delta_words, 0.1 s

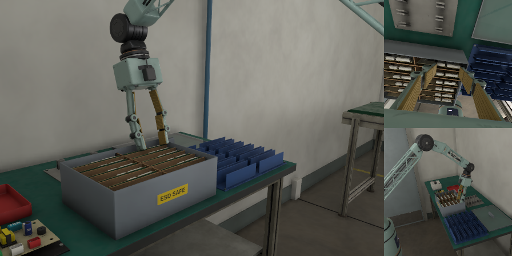R -114 283 987, 23 95 -22, 69 0 72, 78. Base. Camera 1160, 1 24 97, 100 -2 0

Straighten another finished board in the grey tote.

R left 1 down 3 away 1 tipnear 2 tipright 3 close 1 B500500500
